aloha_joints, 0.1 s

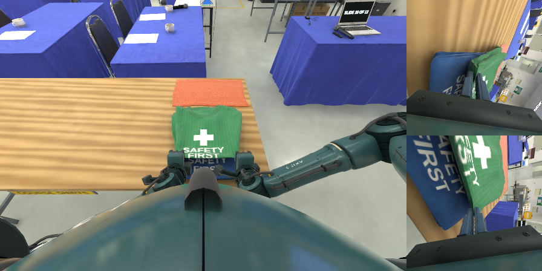R joints 69 33 -125 121 -4 -85 29, 410 -127 887, 80 -1 -61, 61 2 80, 4. L joints 6 23 -55 116 -27 -73 153, 415 84 885, 79 1 -61, 61 0 79, 8. Torso joints 492. Base. Head 0 52. Camera 105 0 1412, 62 0 -79, 0 -100 0
[0.108, 0.410, -0.959, 2.033, -0.473, -1.280, 2.663, 0.07, 1.201, 0.570, -2.188, 2.110, -0.071, -1.491, 0.499, 0.04, 0.492, 0.000, 0.000, 0.000, 0.001, 0.907]

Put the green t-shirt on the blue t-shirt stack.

[0.078, 0.405, -0.960, 2.027, -0.518, -1.262, 2.679, 0.07, 1.178, 0.564, -2.200, 2.107, -0.106, -1.513, 0.513, 0.02, 0.492, 0.000, 0.000, 0.000, 0.002, 0.907]
